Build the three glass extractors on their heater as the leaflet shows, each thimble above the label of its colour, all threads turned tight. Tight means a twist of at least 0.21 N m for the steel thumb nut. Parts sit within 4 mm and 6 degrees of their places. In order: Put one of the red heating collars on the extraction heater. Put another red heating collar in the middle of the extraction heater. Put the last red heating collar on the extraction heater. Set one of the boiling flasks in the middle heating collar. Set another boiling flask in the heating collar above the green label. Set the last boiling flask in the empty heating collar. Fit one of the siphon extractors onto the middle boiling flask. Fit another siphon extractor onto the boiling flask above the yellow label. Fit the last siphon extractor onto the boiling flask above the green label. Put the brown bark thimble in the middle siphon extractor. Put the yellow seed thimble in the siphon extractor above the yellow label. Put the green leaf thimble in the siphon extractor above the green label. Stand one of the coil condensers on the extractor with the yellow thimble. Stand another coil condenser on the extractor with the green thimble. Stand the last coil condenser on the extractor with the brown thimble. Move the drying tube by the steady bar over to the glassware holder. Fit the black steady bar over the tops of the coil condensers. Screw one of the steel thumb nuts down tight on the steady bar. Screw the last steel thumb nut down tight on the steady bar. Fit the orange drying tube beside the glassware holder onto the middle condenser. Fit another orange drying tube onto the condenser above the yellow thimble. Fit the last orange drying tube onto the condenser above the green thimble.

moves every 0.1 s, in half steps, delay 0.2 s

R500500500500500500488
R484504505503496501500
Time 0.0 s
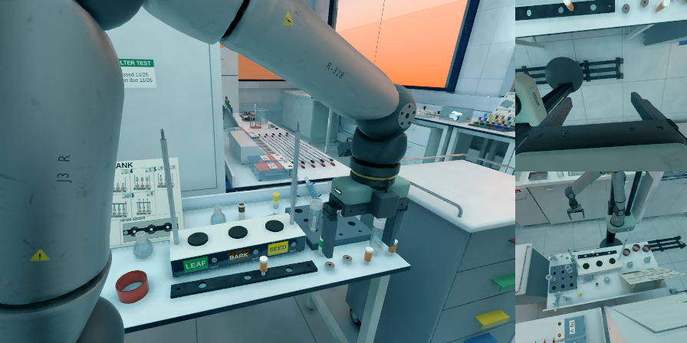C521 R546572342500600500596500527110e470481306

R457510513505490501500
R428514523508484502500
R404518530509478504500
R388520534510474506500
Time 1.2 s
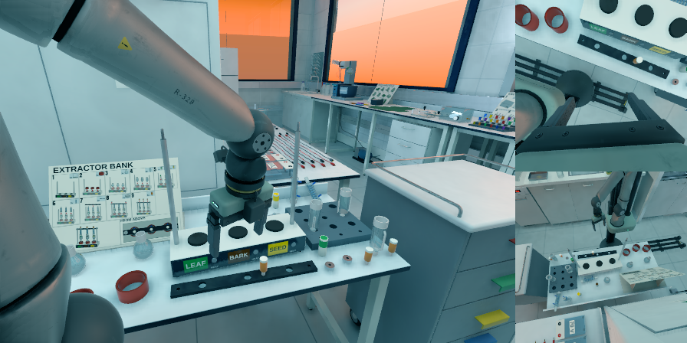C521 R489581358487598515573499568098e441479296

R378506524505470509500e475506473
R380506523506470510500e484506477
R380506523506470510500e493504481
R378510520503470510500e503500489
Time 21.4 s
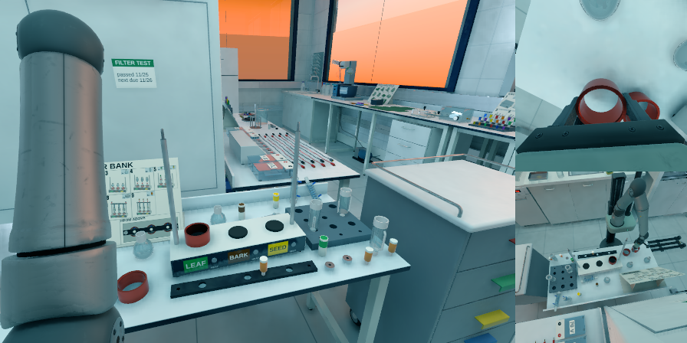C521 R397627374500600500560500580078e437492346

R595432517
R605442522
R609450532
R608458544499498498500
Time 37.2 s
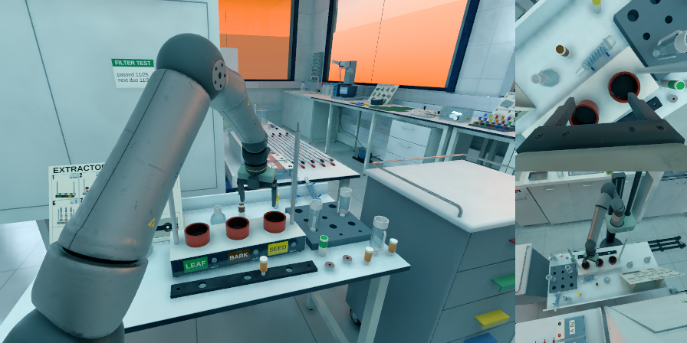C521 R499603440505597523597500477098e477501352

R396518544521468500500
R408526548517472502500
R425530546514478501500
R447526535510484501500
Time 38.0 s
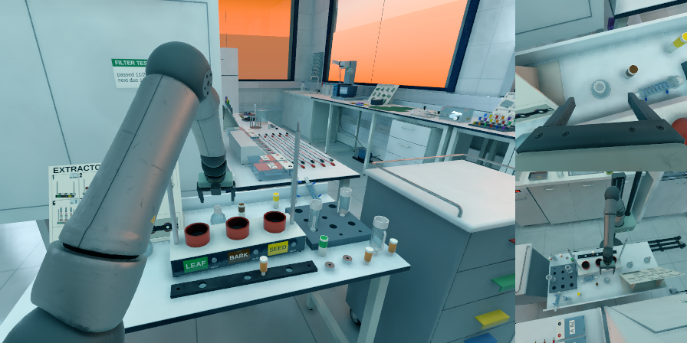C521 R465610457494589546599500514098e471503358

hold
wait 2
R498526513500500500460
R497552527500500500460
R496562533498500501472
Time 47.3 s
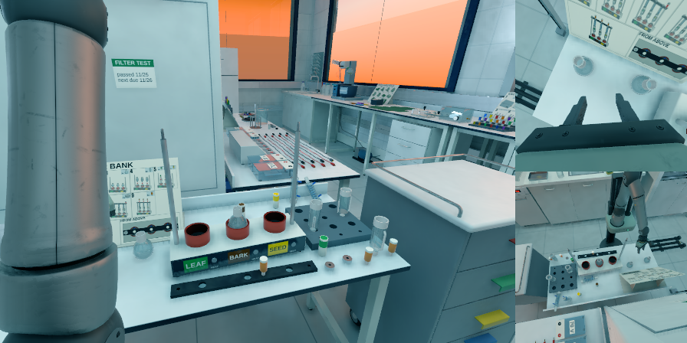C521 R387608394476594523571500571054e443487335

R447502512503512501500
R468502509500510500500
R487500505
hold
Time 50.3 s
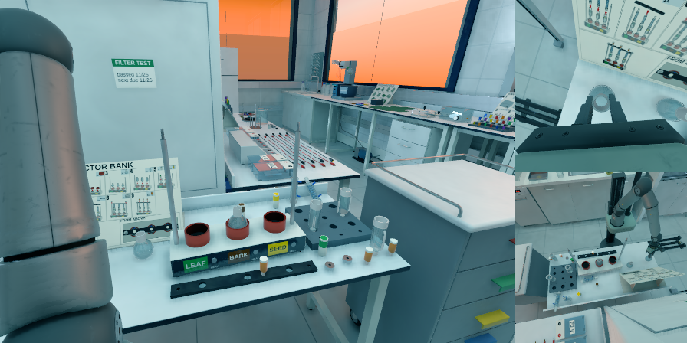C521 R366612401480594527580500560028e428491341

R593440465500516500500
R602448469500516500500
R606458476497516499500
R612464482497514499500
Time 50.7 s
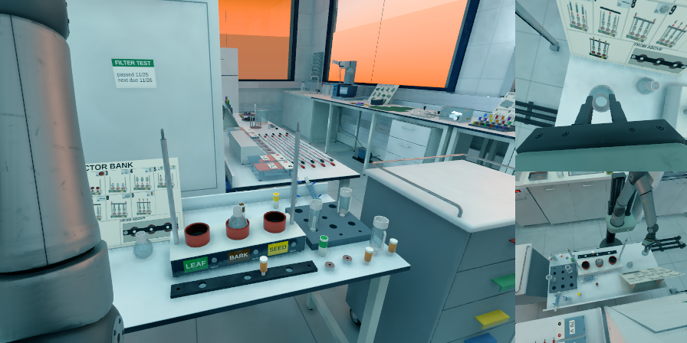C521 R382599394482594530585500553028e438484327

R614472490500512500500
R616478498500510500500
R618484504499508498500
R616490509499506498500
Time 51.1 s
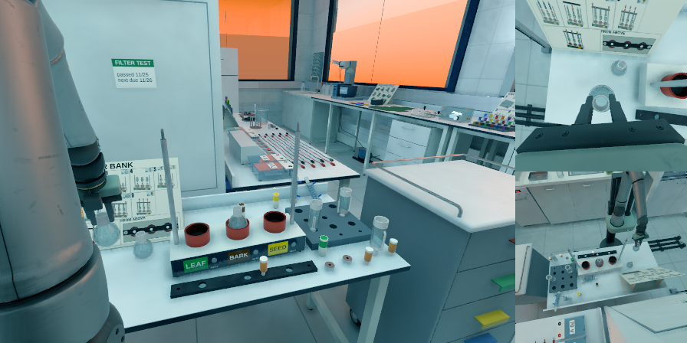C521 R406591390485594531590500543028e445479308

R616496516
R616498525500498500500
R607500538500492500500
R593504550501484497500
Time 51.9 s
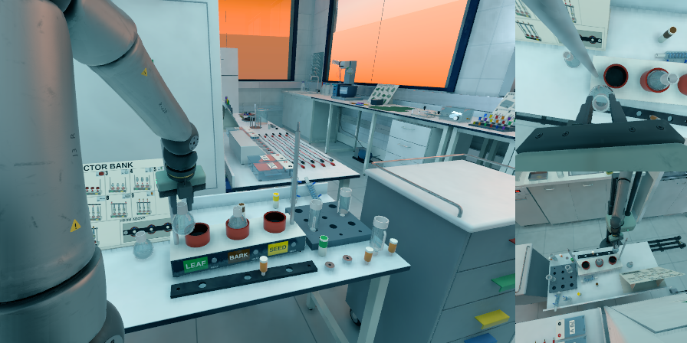C521 R452589403483594529586500551028e452480314

R499530547502476499500
R500526523502488499500
R501516509
R501506502501498502500
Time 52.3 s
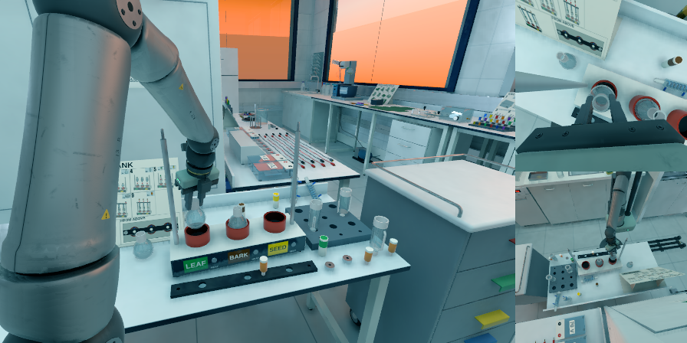C521 R454595418476594524571500570028e457485332

hold
R499500498500500500500
hold
hold
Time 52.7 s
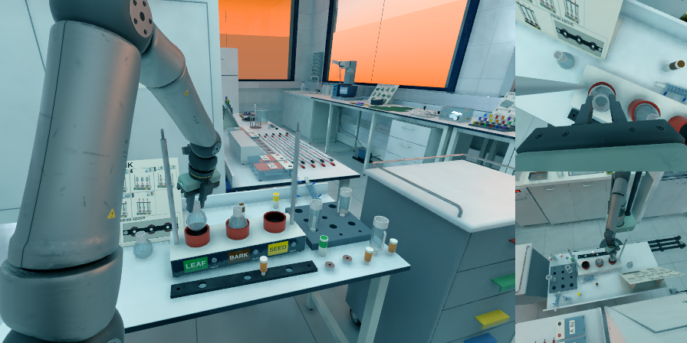C521 R455597419475594524569500572028e458486334

hold
hold
R498504501
R498506501
R498506501
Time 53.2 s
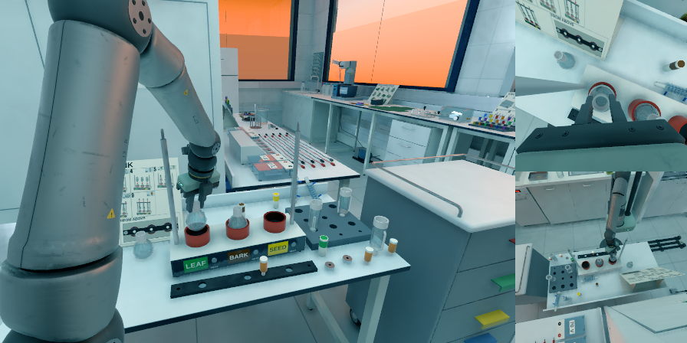C521 R454597419475594524569500572028e458486334

R500506500
R500510500
R500510500
R500510500e510504506
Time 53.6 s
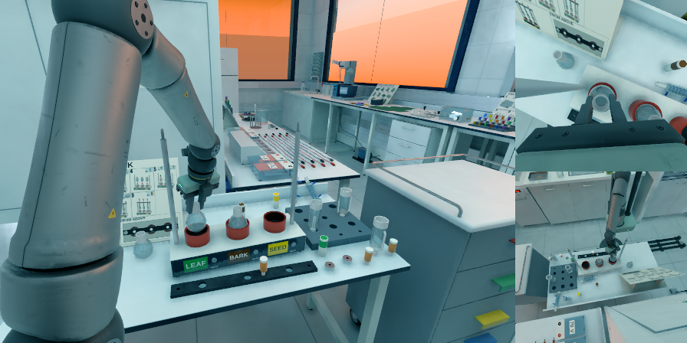C521 R454599419475594524569500572028e458487335

R500510500
R502512499
R499512498
R500510500
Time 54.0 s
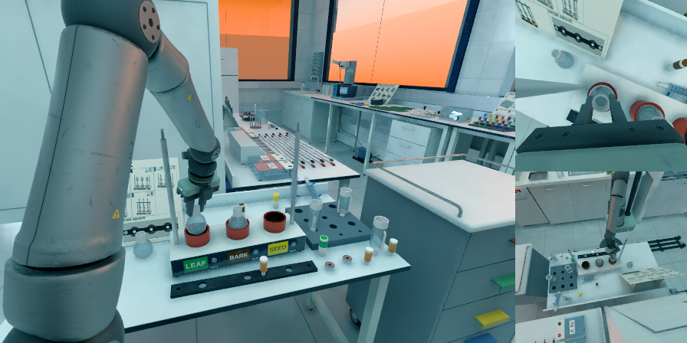C521 R454601419475594524569500572028e460487336

R500510500
R500510500
R502510499
R502510499
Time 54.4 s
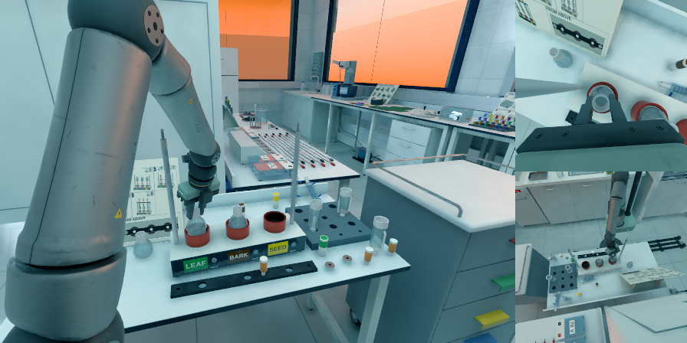C521 R454604419475594524569500572028e461488338

R500510500
R500512500
R500508500
R500504500
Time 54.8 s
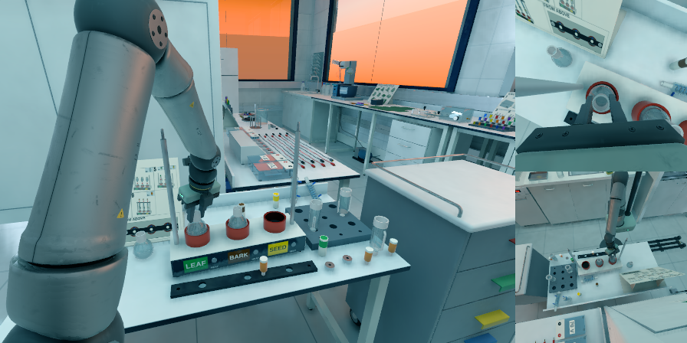C521 R454606419475594524570500572028e461489339

hold
hold
R500502500500500500525
hold
hold
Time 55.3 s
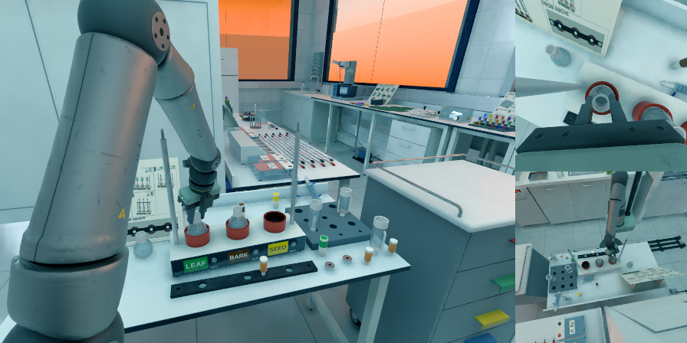C521 R454607419475594524570500572028e461489340

hold
hold
hold
R505474493
R509446483
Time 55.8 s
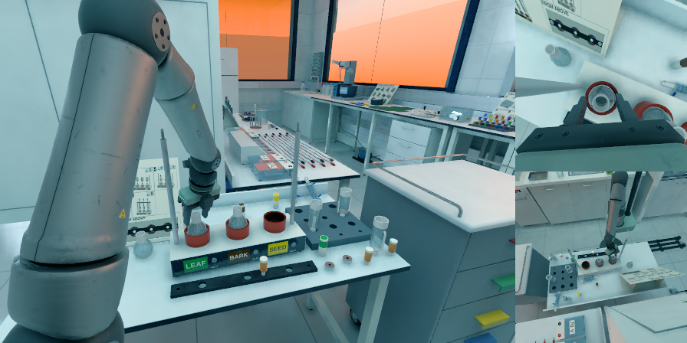C521 R454607419475594524570500572053e461489340

R504426470501502502500
R491422461502502503500
R473438453503504505500
R452464449503506505500
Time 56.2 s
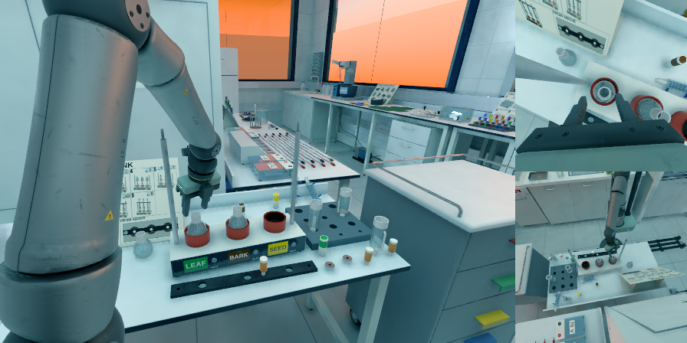C521 R455592413475593525570500571053e458483326

R431494445501510502500
R418516441500514500500
R414534448497518499500
R416544458496518498500
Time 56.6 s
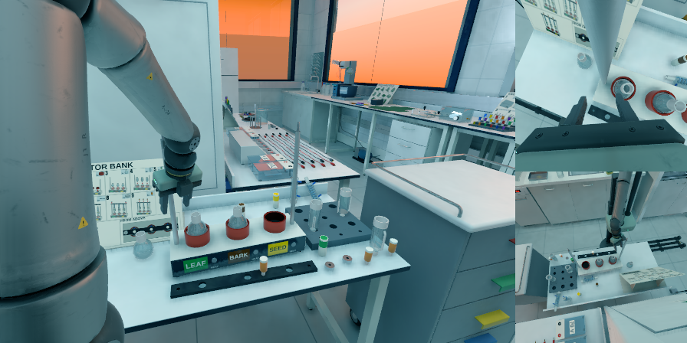C521 R443589402475593528575500567053e453480315

R420550486496516498500
R426550515496514498500
R434548550497510499500
R443544570500508500500
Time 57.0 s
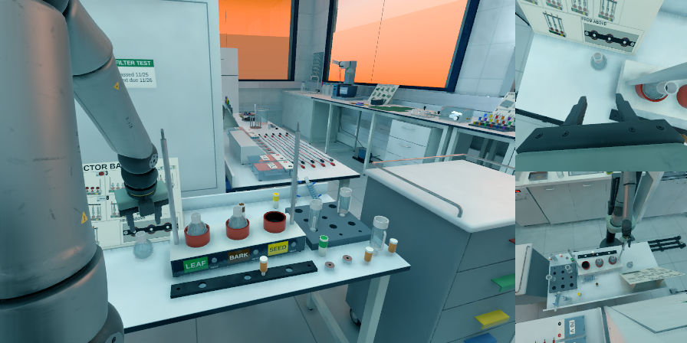C521 R425599396480594529583500556053e449480314

R457538573500506500500
R470526561
R484516544500502500500
R493508527
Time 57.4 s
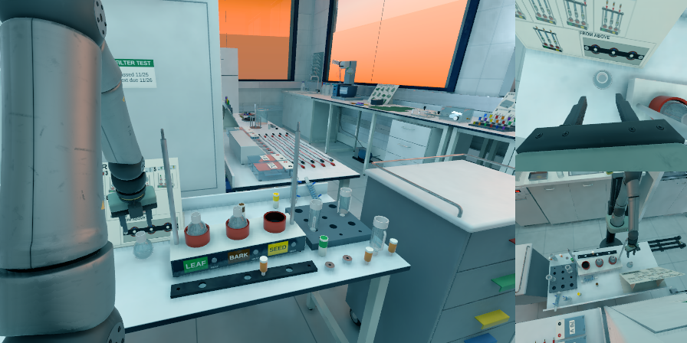C521 R413608410482594529585500552053e445486333

R497504511
R499500503
hold
hold
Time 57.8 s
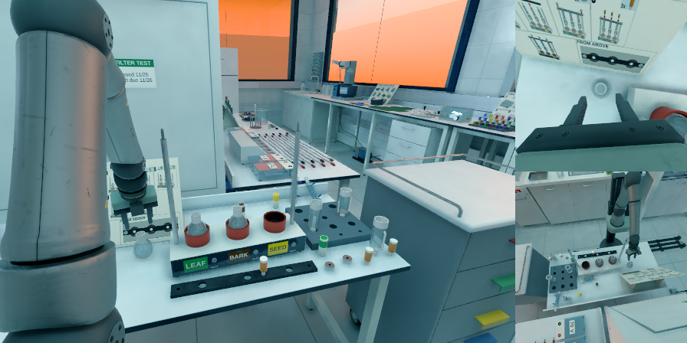C521 R412610415482594529586500551053e443488340

hold
R495530507
R488558516
R487564521
R489556518
R493544511
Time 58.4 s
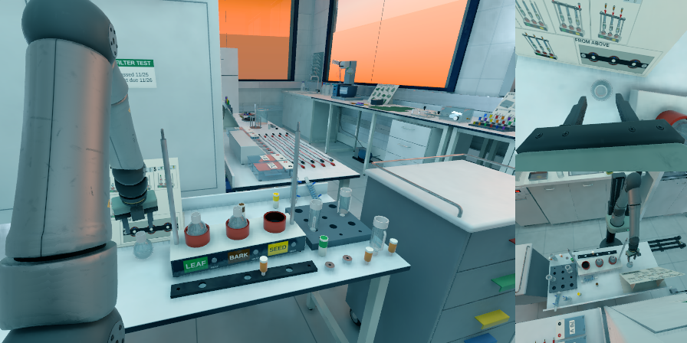C521 R410616417483594529586500551053e441492345

R495528507
R498512504
hold
hold
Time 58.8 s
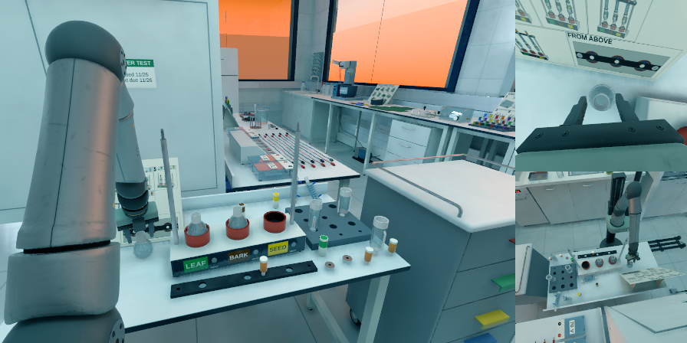C521 R409626420482594529586500551053e439497354

hold
R501500502500500500460
R500500500500500500460
R500500500500500500467
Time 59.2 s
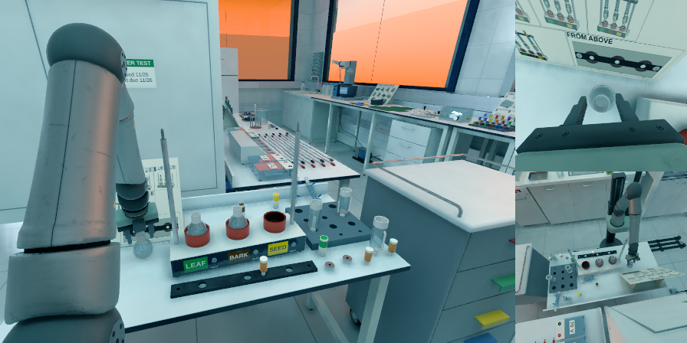C521 R408626420482594529586500551049e439498354

hold
R500496500
R500480500
R502460499
R503444498
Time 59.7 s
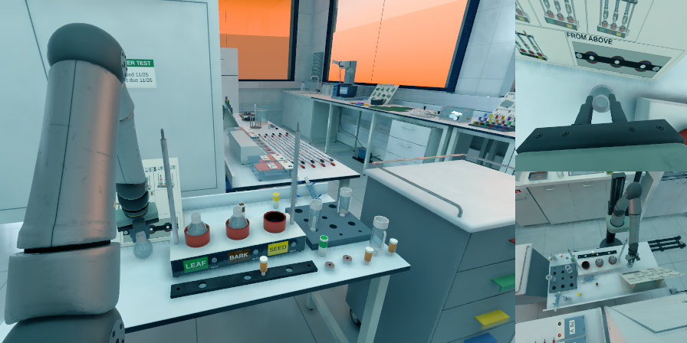C521 R408626420482594529586500551028e439497354

R505438493500502500500
R517434469500508500500
R533432444500514500500
R550438423500518500500
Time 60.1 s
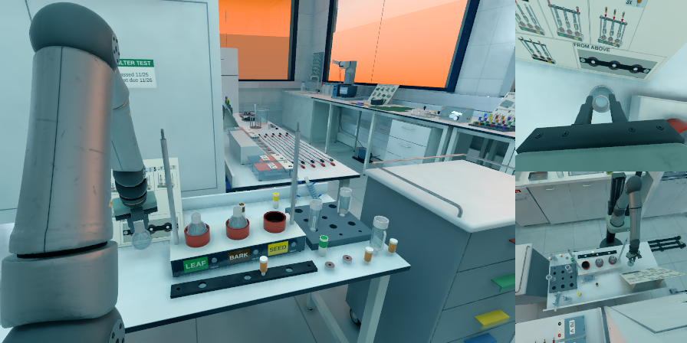C521 R409615419483594530586500551028e440492346

R564448415498522501500
R577452421498524501500
R588454436499526498500
R601460458499526498500
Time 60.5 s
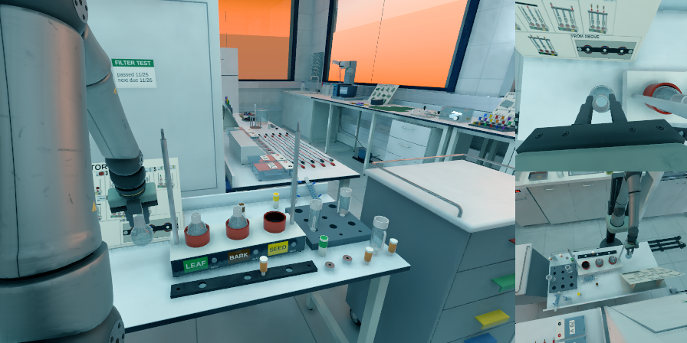C521 R422600402487594532593501537028e446481317

R611466480499524498500
R618472504497524499500
R620474521500522500500
R620480537500520500500
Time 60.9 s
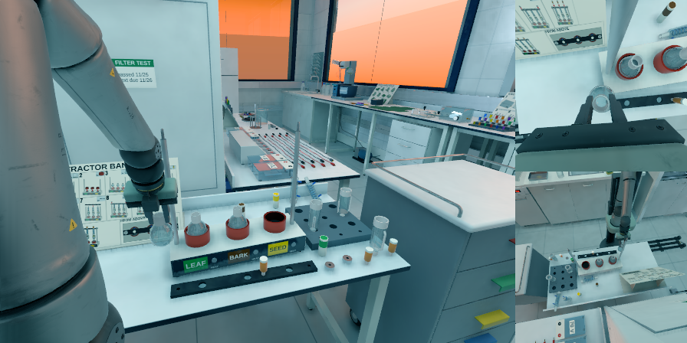C521 R441592394493594534598500521028e449479305

R617484548499520498500
R614488554499518498500
R614488554502516499500
R614490557502516499500
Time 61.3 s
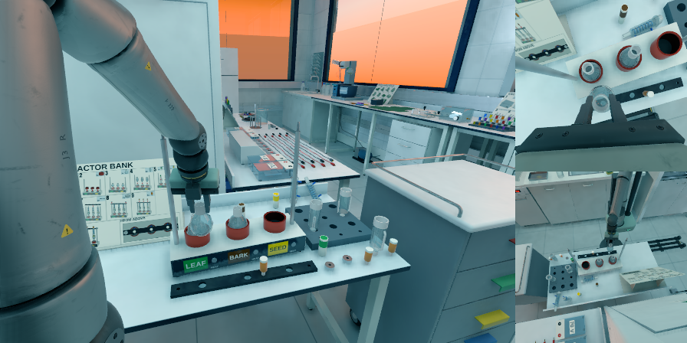C521 R470587403499594534600501503028e453480313

R609494562500516500500
R607498565500514500500
R601504571502510499500
R587516579501506497500
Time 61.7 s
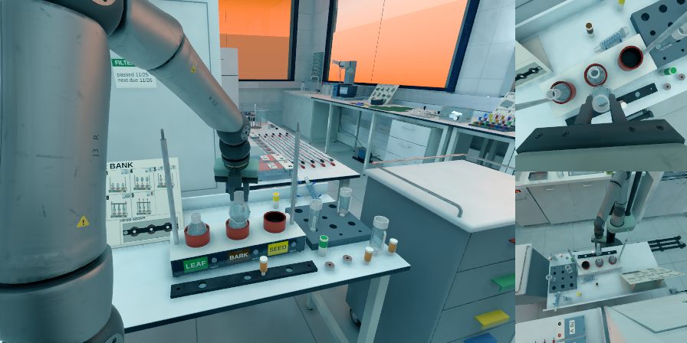C521 R492585414502594533600501492028e457483325

R572530581
R551538572502500499500
R535540556
R517534534502498499500
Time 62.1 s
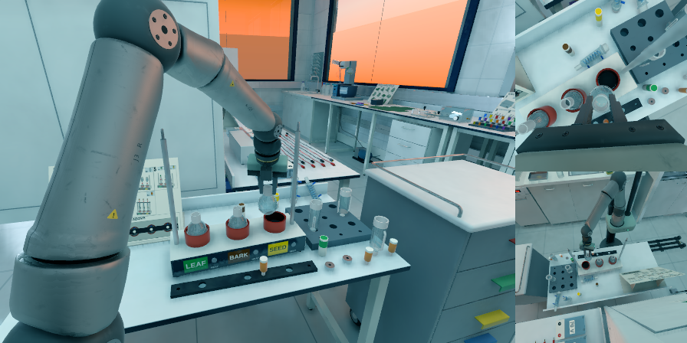C521 R513590433504594533599500487028e468495348

R506526515
R500512504
R498504501
hold
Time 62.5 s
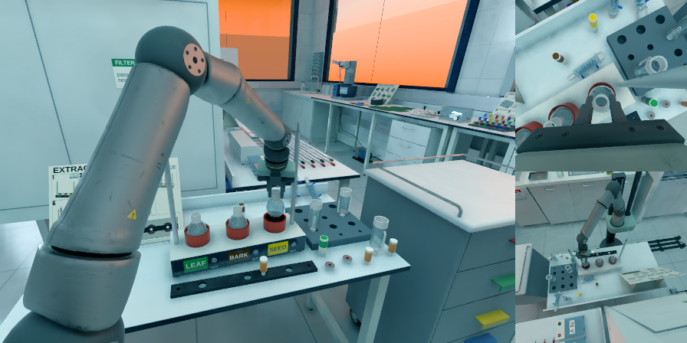C521 R517596439504594534599500488028e470499353

hold
R500500500
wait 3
R500502500
R500506500
R501506502
R499506503
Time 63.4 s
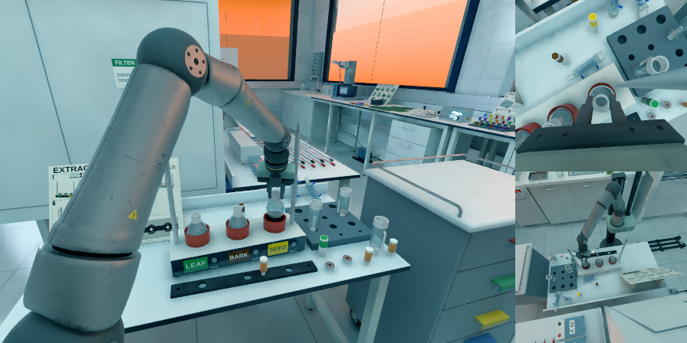C521 R517597439504594534599500489028e470499353

R498508501
R500510500
R500510500
R500512500
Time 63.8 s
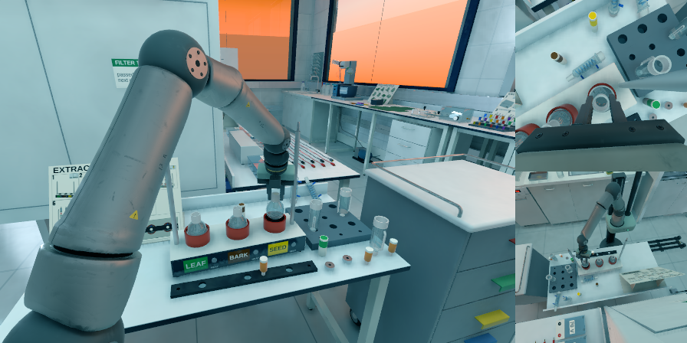C521 R517599440504594534599500489028e471500354

R500512500
R500510500
R500510500
R500510500
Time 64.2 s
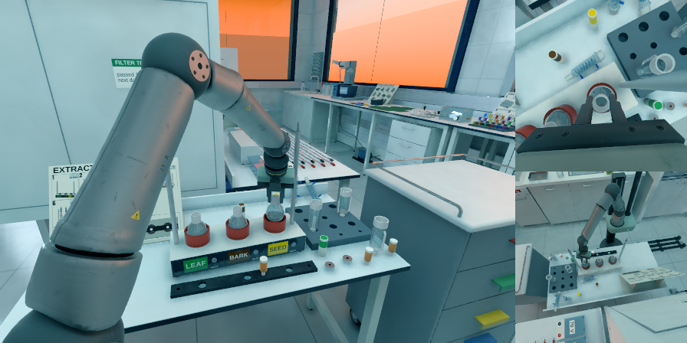C521 R517601440504594534599500489028e471500355

R500510500
R499510498
R500510500
R500510500
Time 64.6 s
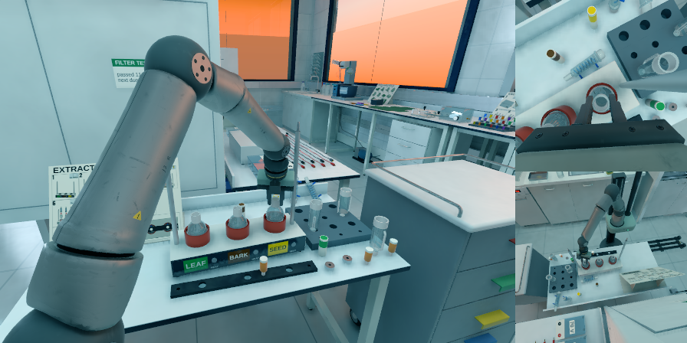C521 R517604440504594534599500488028e472501355

R500510500
R500510500
R500506500
hold
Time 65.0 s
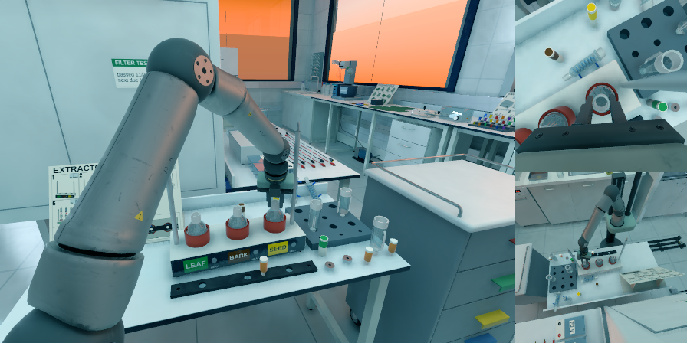C521 R517606440504594534599500488028e472502356

hold
R500502500500500500525
hold
hold
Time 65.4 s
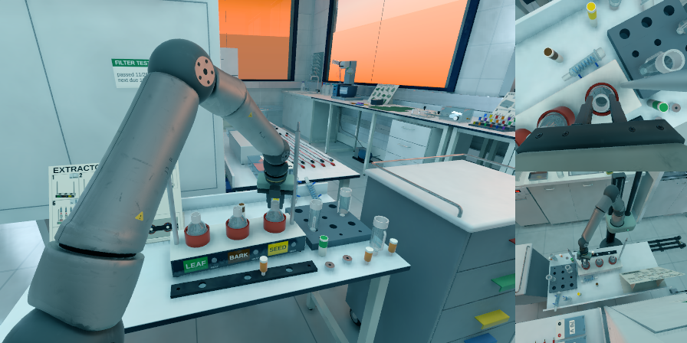C521 R517607440504594534599500488029e473502356

hold
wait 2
R498476489
R496452477
R491436461
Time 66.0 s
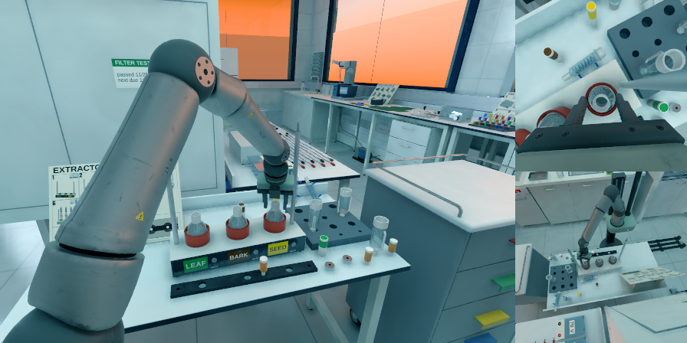C521 R517606439504594534599500488053e473502356

R484436449
R474450434
R467470422
R461486409
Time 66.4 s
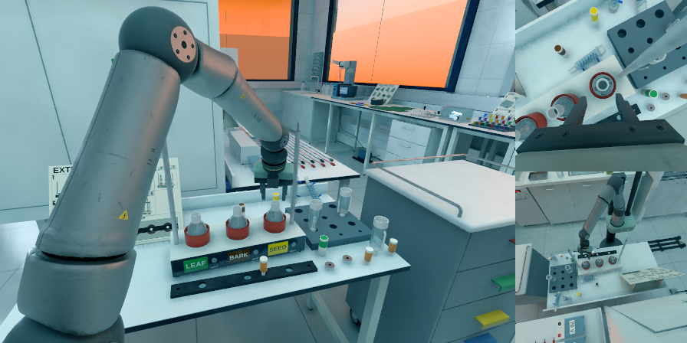C521 R513592428504594534599500488053e467491342

R456494400
R457498402
R459500408
R465500423
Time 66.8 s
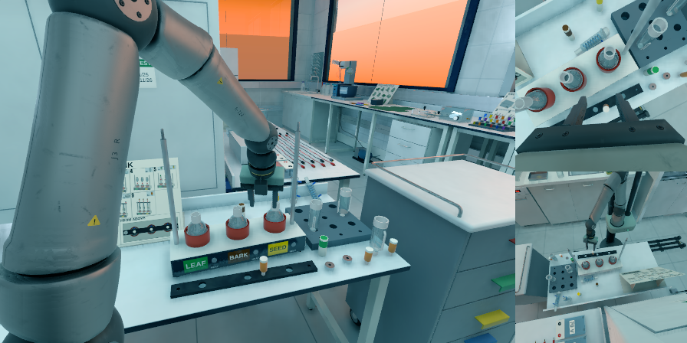C521 R505590409504594534599500488053e462485329

R472500440
R482502460
R490500475
R496500489
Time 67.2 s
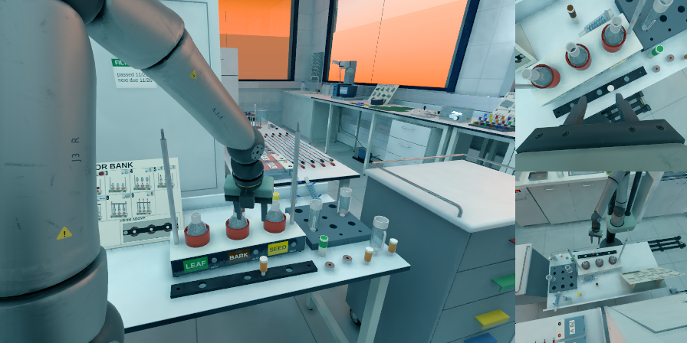C521 R498590393504594534599500488053e456480312

hold
hold
hold
hold
B500498499
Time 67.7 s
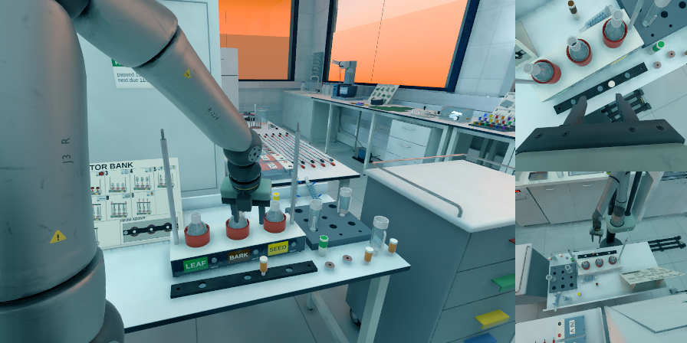C521 R497590391504594534599500488053e456480311

B500492498
B500484495
B500475492
B500467490
B501460488
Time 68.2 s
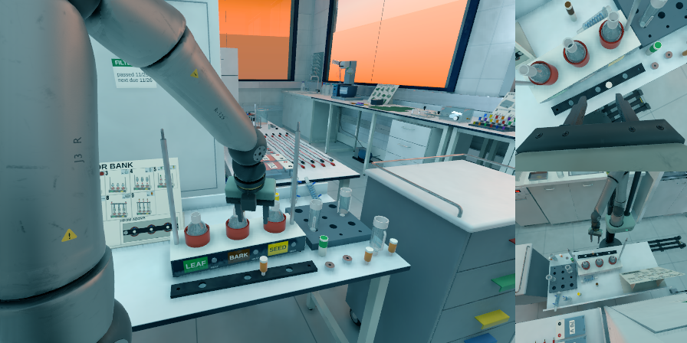C521 R501590392504594534599500488053e459480312

B501454486
B501448484
B503442482
B504438481
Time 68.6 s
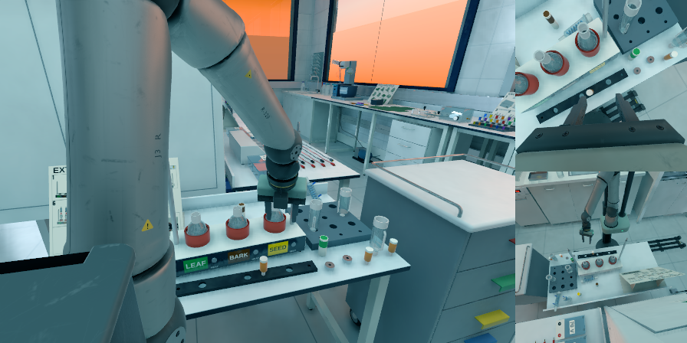C521 R525590395506594534599500483053e483480318

B505435480
B506433480
B507432479
B508432479
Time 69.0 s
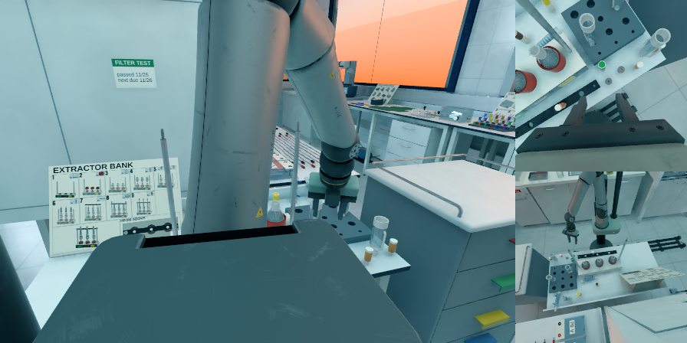C521 R553590399507594533598500478053e504480324

B509433479
R500500500 B510435480
B510439481
B511443482
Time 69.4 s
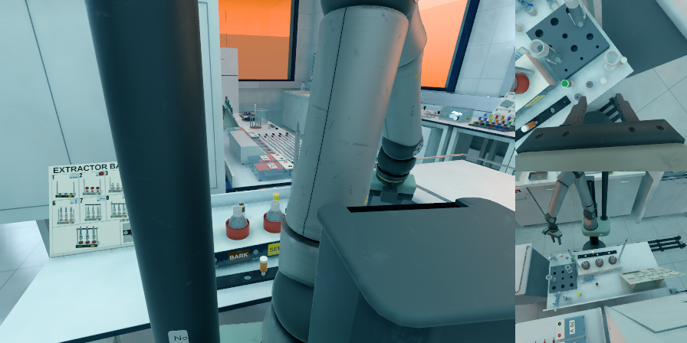C521 R589590404510594533596500472053e535480331

B511447484
B510453486
B509460487
B508467489
